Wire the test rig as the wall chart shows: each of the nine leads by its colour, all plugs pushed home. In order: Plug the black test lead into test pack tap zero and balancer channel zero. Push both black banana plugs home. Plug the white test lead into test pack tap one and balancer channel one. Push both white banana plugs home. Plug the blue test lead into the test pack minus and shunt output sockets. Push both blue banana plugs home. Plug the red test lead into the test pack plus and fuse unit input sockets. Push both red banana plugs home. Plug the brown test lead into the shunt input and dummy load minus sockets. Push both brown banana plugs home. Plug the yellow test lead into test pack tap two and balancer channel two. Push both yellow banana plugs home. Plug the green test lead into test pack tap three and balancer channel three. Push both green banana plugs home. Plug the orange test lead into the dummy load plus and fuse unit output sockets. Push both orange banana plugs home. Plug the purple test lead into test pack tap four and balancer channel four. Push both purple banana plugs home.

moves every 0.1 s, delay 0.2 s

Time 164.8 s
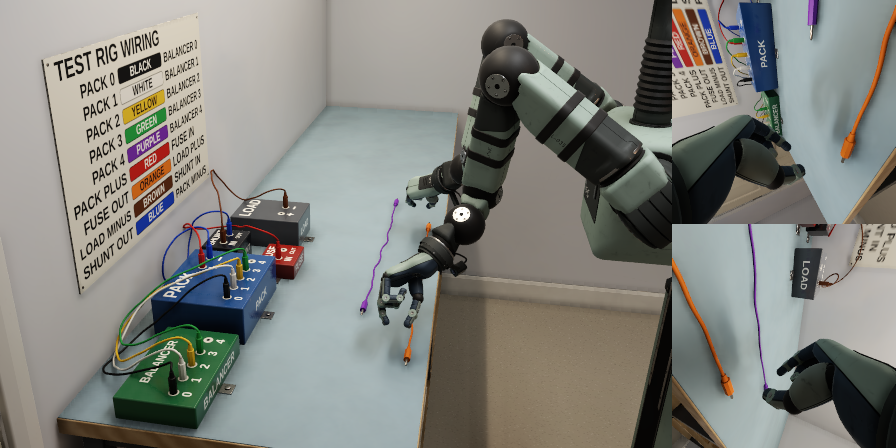C524 R553657629513571569402499519013t513521604i512557606m505537562r492534556e583557589 L528655497486570430598500481013t512478605i513443605m505463563r491466556e568558516

hold
hold
hold
hold
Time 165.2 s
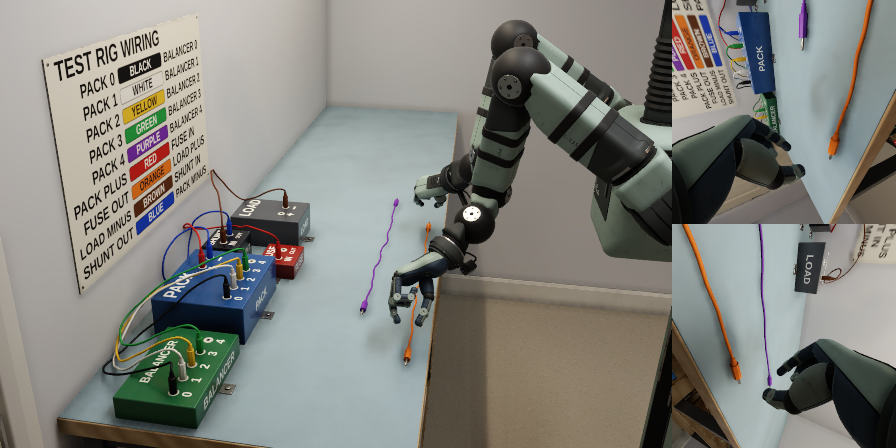C524 R556657630514571569402500519013t513521604i512557606m505537562r492534556e587557591 L530657498487571431598500481013t512478605i513443605m505463563r491466556e572559517

hold
hold
hold
hold
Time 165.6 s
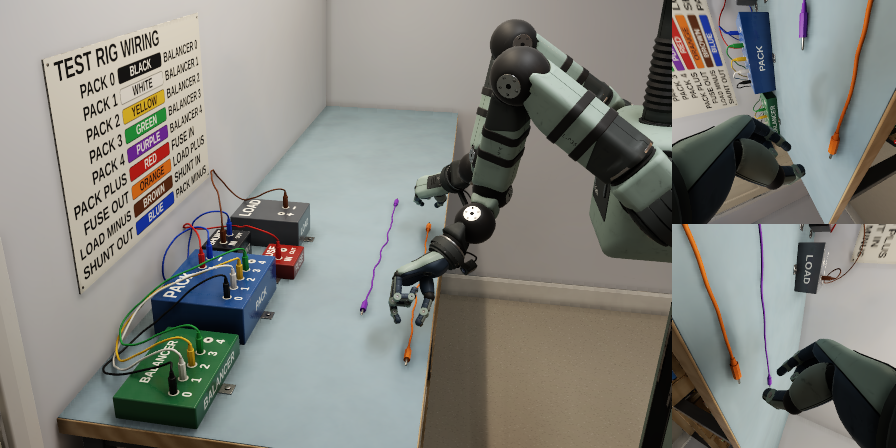C524 R557657630513571569402500519013t513521604i512557606m505537562r492534556e587557590 L531656499486571430598500481013t512478605i513443605m505463563r491466556e572558518

hold
R502510500t500502500i500498500 L502511500t500498500
R502522500t500504499i501495499r500500499 L503522500t501497499
R501527501501499500500t500501500i500499500r500500499e482529503 L502528500t501493498i501505499m500501498r500500499
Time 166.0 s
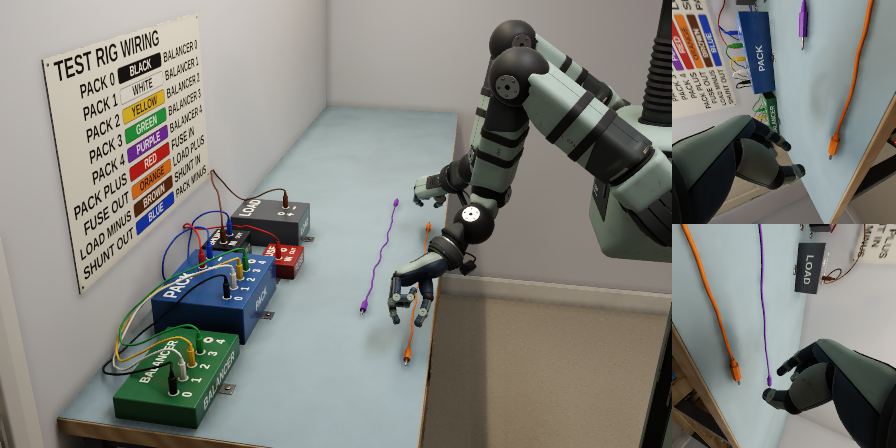C524 R556657630514571569402500519013t513521604i512557606m505537562r492534556e587557591 L531656498487571430598500481013t512478605i513443605m505463563r491466556e572558518

R501525501t500501500r500499500e484528510 L501525500t500499500i500501500m500501499r501500500e485526502
R502521500e488524509 L502521500t500499500i500501500e484524495
R502517500i500498500 L502517500t500495499i500504499m500500498r500500498e488520496
R501512499t500504500i501494500 L502512499t499500501i499500501m500500501r499500500
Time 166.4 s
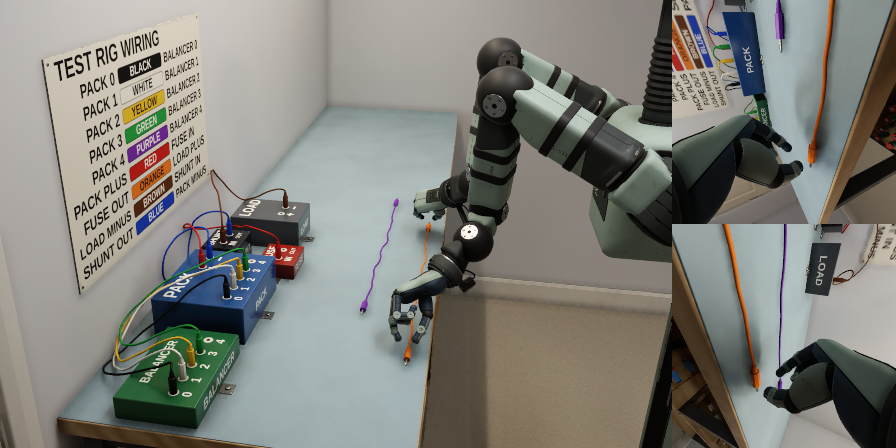C524 R556667630513571570402500518010t513523604i513555605m505536562r492534555e581567592 L531666499487570430598500481007t513474604i514445604m505464562r491466555e568568521

R501508500r500501500 L501509500t499498501i499502501m500500501
R501504500t500504500i501494500 L501505500t500498501r500500501
Rt500504500i501494500 Lt500495500i500505500
Rt500504500i501493499 Lt501494500i501506500
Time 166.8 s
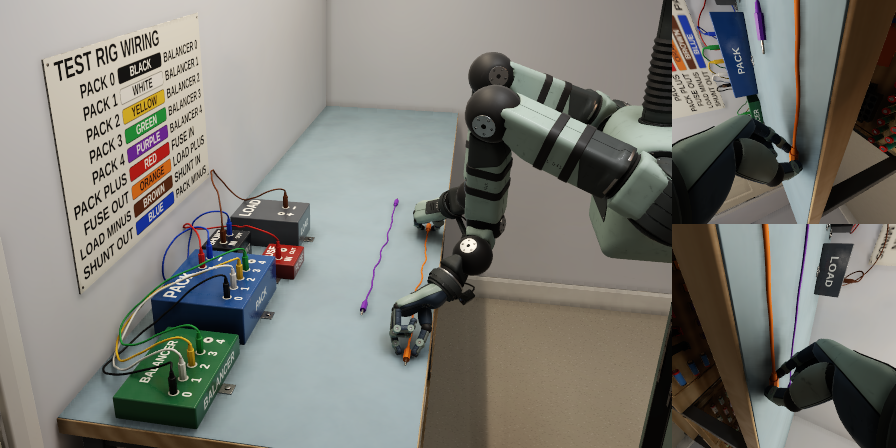C524 R556672630512571570402499518005t513526604i513551606m505536562r492534556e578573592 L531672499486570430598500481005t512473605i513446605m505464562r491466555e564574521

Rt500501500i501492499 Lt501494500i501507500
Rt500504499i501492498 Lt501499499i501504499
Rt501509497i502488496m500500498r500500498 Lt501494497i501508497m500500499
R502501500499501499500t502514495i503484493m500500497 L502501499500499499500t501489495i502513495m500500497r500500498
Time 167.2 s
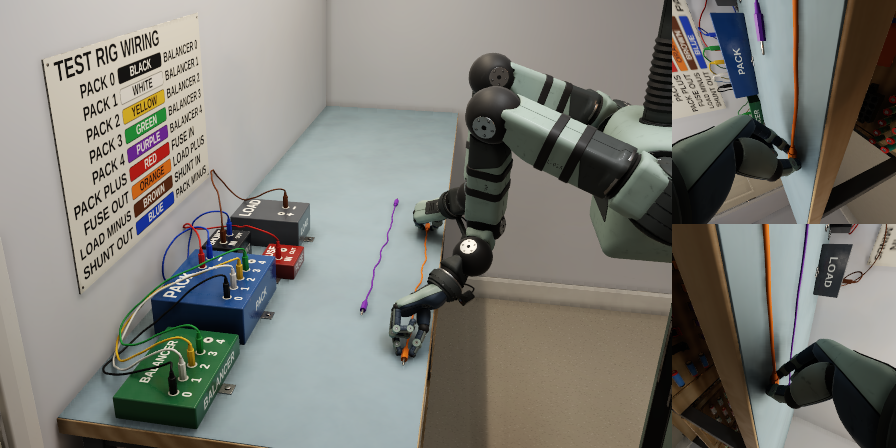C524 R556672630512570570402499518003t512528605i513549607m505536562r492534556e578573592 L531672499486570430598501481001t512469605i513448606m505464563r492466555e564575521

R502494500499505499500r500500497 L502493500501495499500t502486495i503516494
R502483499499509500500t502514495i503483493m500500497 L502483501501491499500m500500497r500500497
R500469497498514501500t501512496i502486495r500500498 L501470503502486500500t501489497i502512496m500500497
R499461494496518501500t501508498i502491497m500500497r500500498 L502461505504483500500t501493498i501508498r500500498
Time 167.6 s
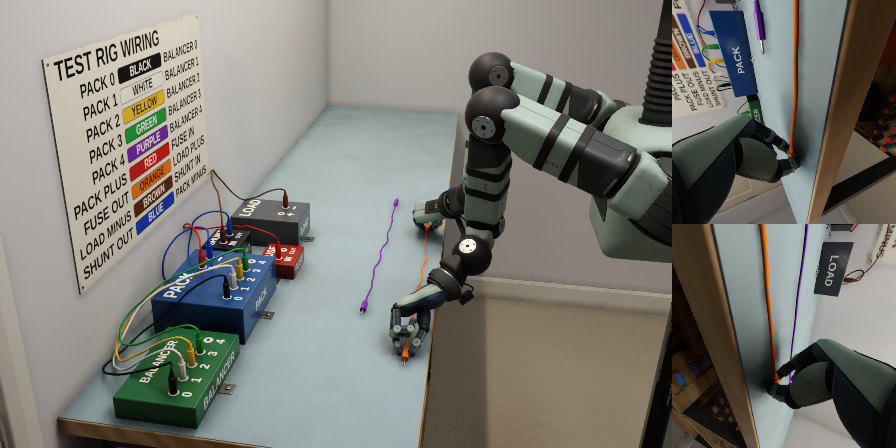C524 R556672630515571569402500521001t513529604i513548606m505537560r492534554e579572592 L531671499488571430599500483000t512468604i513449606m505464560r492466554e565574520

R496455489493521503500t501507498i501492498r500500498 L502454510508479500500t501494498i501506498m500500497r500500498
R495452485489522505500m500500497r500500498 L503451514512477500500r500500498e523460486
R493452482486522508500r500501498 L504452518516478502500m500500498r500499498e525462485
R492455479484520511500 L505455520518481504500m500499498
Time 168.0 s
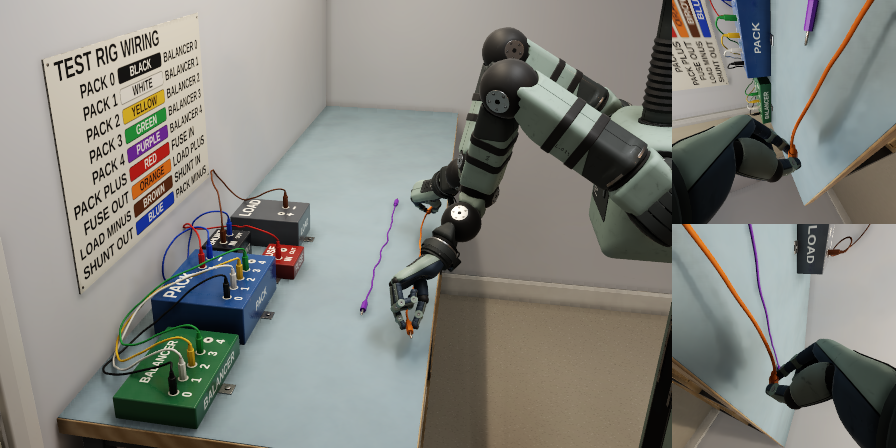C524 R555655627530576557412499547002t513528604i513548606m505537557r492534551e589555594 L532654502507576436599500511000t513469604i513449606m505463557r492466551e572556514

R489459476483517513500 L503459522520483506500
R486462474483515515500 L501462523522485508500
R483466472483512517500 L498466524523488510500
R480468471483509519500 L496469525524491511500
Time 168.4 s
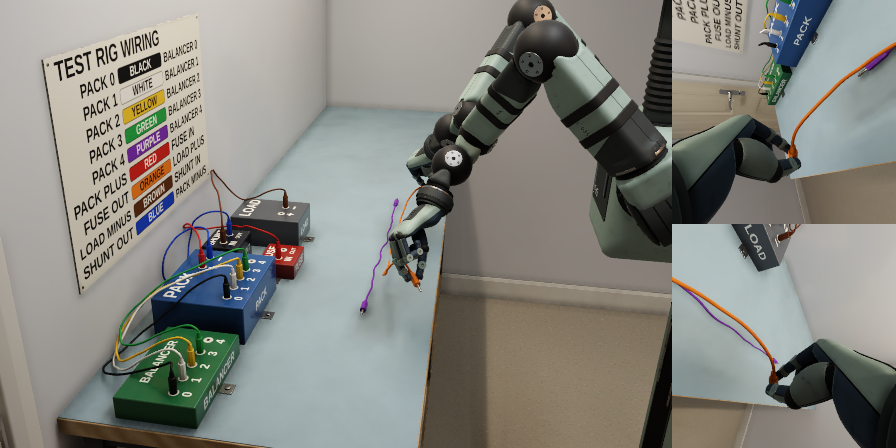C524 R552639618530590533426500567002t513528604i513548606m505537555r492535549e598545599 L534639510515589458594500535001t513469604i514449606m505463555r492465549e579546508

R478470471482506521500 L495472526524494512500e506491469
R477473470482503521500 L494474525524496513500e502495468
R475477470482501521500 L491476525524498513500
R472479470483500522500 L489478525525500513500
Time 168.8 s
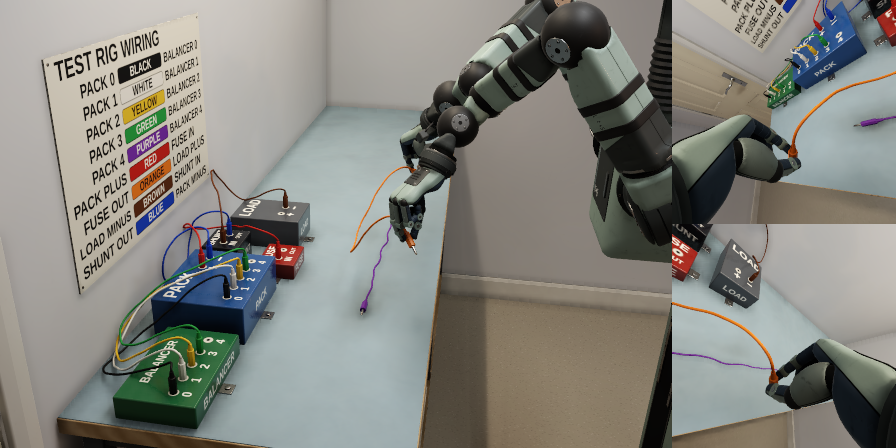C524 R543626606507600506436500577002t513528604i513548606m505537555r492535549e606539604 L532626522504600492588500547001t513469604i514449606m505462555r492465549e585540496

R470481470483500522500e498505515 L487480525525500514500
R468482470483500522500t501508498 L485482524525501514500
R467485473483496520500t501510497i502489496r500500499 L482486522523505512500
R467487476484490518500t501508498i501491497 L480488519522510510500
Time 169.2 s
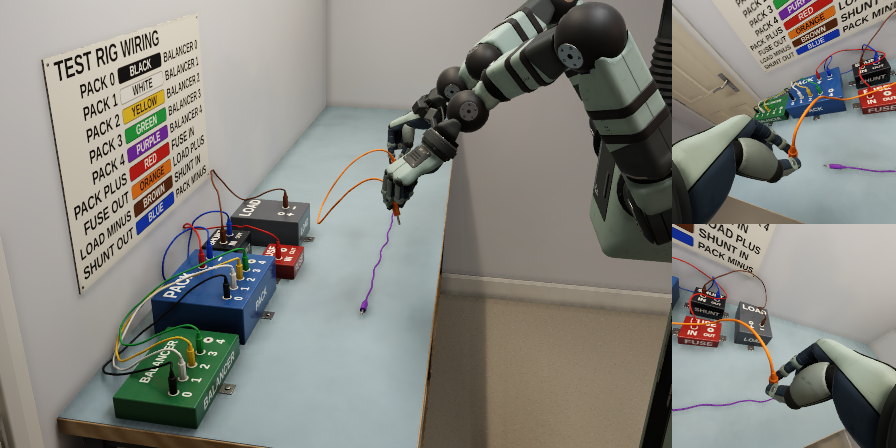C524 R530617592477595481437500578002t513528604i513548606m505537555r492535549e609539610 L526617534485595527587500549001t513469604i514449606m505462555r492465549e585539484

R470490481486484514500t501510497i502490496m500501499 L480491513518516508500t501493498i500508498
R474493487489479510500t501511497i502489496r500501499 L481493509514521505500t501492497i501509497r500499499
R477495492492475507500t501513496i502487495m500501498 L481494505511525503500t501490497i501510497m500500499
R478496495494474505500t502514495i502486495 L480495503508526502500t501489496i502511496r500499498
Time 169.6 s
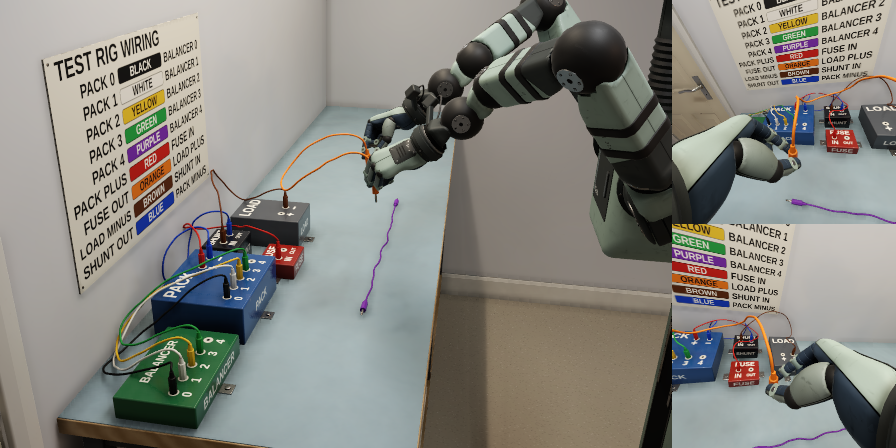C524 R516611581459580457428501569002t513528604i513547606m505537555r492535548e606544618 L518611543479580557593499537001t513469604i513449606m505462555r492465549e581545471

R476497498495475504500t502515495i503485494 L477496500505526502500t501488496i502512496m500500499
R476498499497478502500r500500499 L476497498503523501500t501489496i502511496m500500499
R485498501499486501500 L484498498502514501500t501490497i501510497
R496499500t502512496i501487495 Lt501492498i501508498
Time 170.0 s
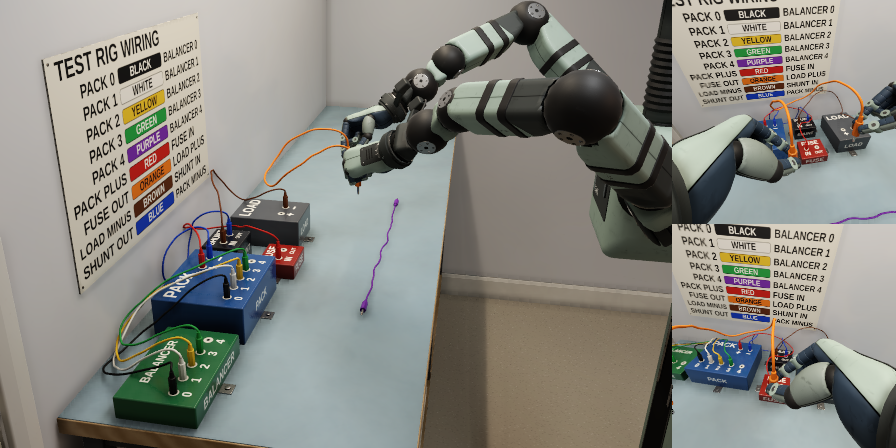C524 R505609577475572435407500536002t513529604i514548606m505538553r492536548e600556631 L508609545502571570600499497000t513469604i513449605m505462554r492464547e575559456

Rt502508498i500491497 Lt501494498i501506498
Rt502507498i499492497m500500501r500500501 Lm500500501r500500501
L502499500500500500500
R500500500m500499502r500499502
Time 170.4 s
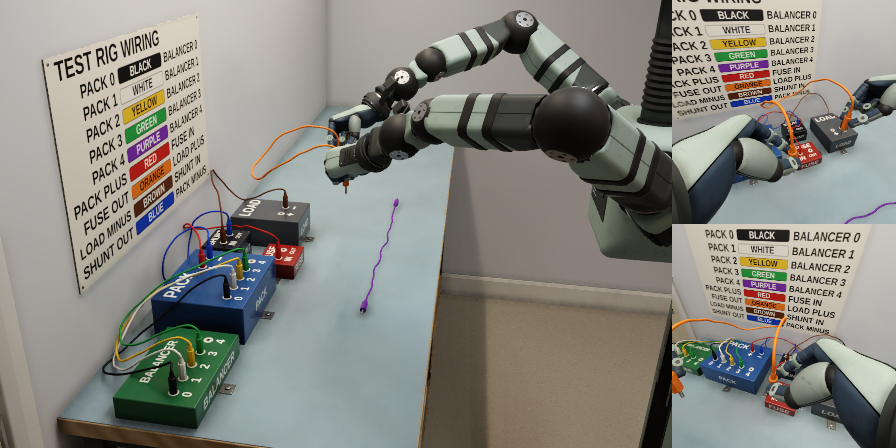C524 R502609577480571433404500528002t513528604i514548606m505538553r492536547e600557631 L506609544508570571599500489001t513469604i513449606m505462553r492464547e574560456

Ri501492498
hold
hold
hold
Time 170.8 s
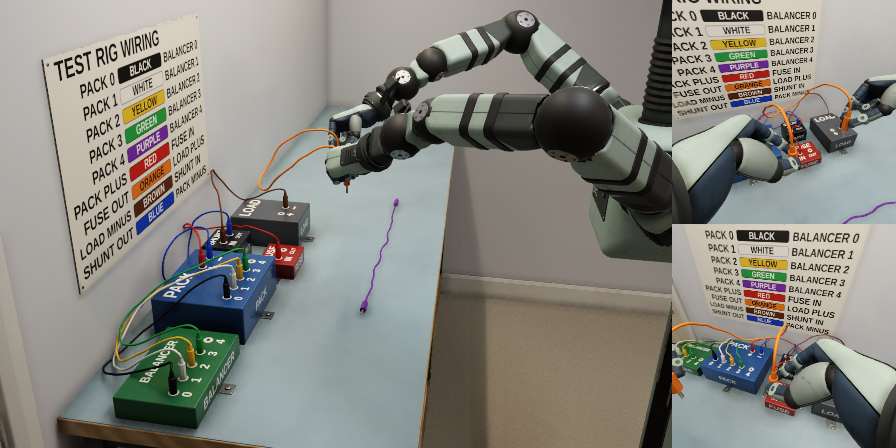C524 R502609577480571433404500529002t514528605i513548606m505537555r492535548e599557631 L505609544508570571599500489001t513469604i513449605m505462554r492464548e574561456

hold
hold
hold
hold
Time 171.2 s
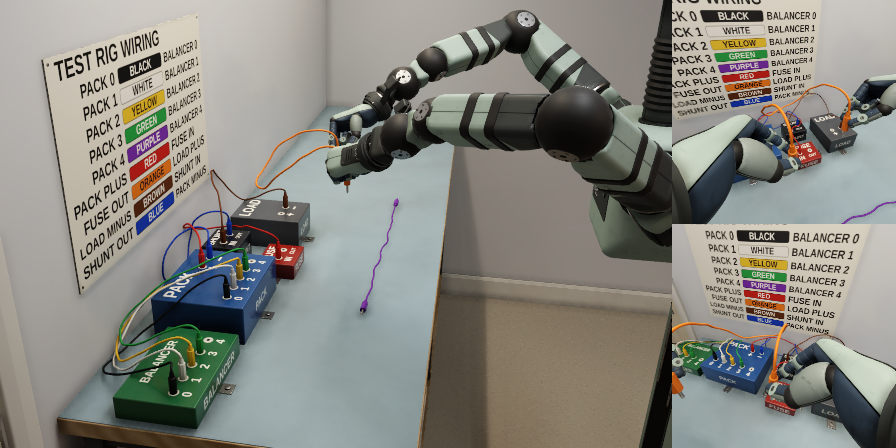C524 R502609577480571433404500529002t514528604i513548606m505537555r492535549e599557631 L506609544508570571599500489001t513469604i513449605m505462554r492464548e574561456

hold
hold
hold
B502498500
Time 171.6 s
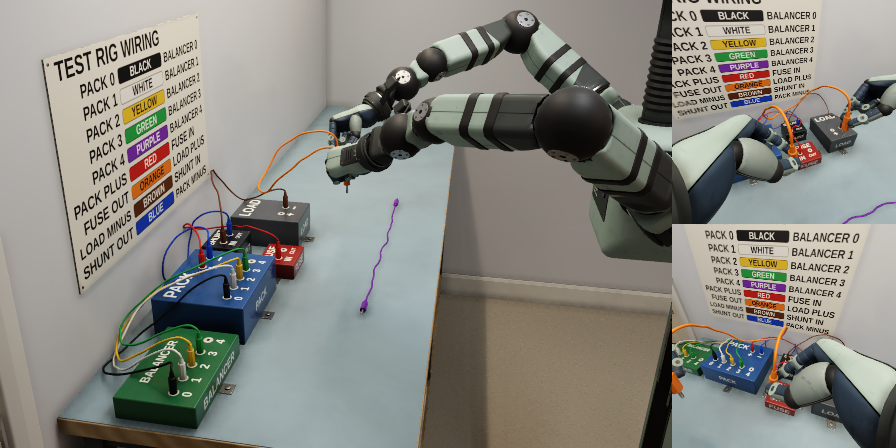C524 R502609577480571433404500529002t514528604i513548606m505537555r492535549e599557631 L505609544508570571599500489001t513469604i513449605m505462554r492464548e574561456

Rt499508498 B508492500
B518481501
B529470501
B537462501
B541458501
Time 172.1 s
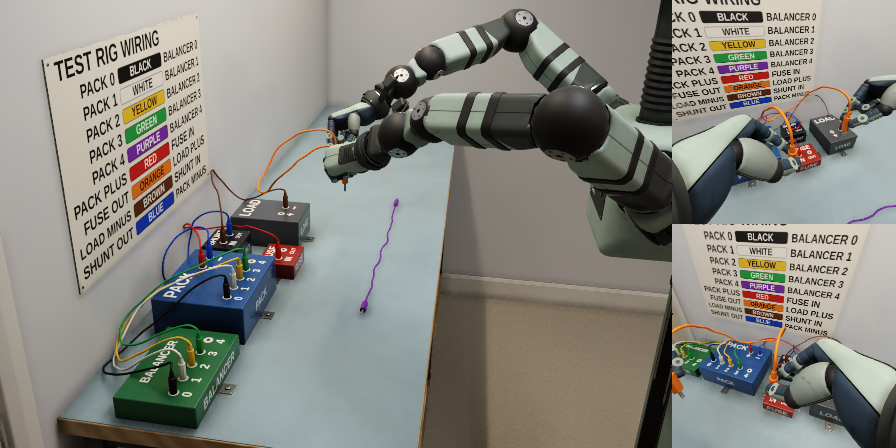C524 R499609581480572433404500528002t513528605i513548607m505537555r492535549e594557638 L503609548507570571599500490001t513469604i513449605m505462554r492464548e569561464

Lt500494498m500500501r500501501 B542456502
B539459502
B534465501
B525475501
